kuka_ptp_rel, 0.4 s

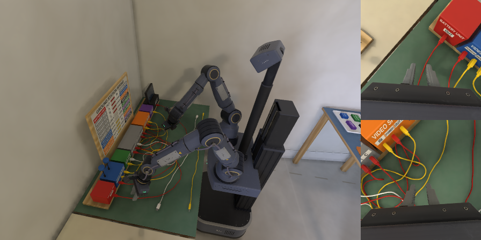R joints -28 37 1 105 -56 53 107, 481 -89 75, 33 -27 -91, -65 -76 -1, 25. L joints 0 27 -24 97 -28 29 34, 531 418 75, 35 23 -91, 57 -82 1, 25. Torso joints 398. Base. Camera 252 860 988, 11 -76 -65, -98 -18 4

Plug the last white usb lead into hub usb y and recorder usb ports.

R: PTP_REL {A1 1.38, A2 -8.50, A3 -5.48, A4 11.42, A5 0.29, A6 -0.24, A7 10.44}
L: PTP_REL {A1 -9.48, A2 -0.92, A3 -10.11, A4 5.94, A5 -4.11, A6 0.24, A7 17.51}
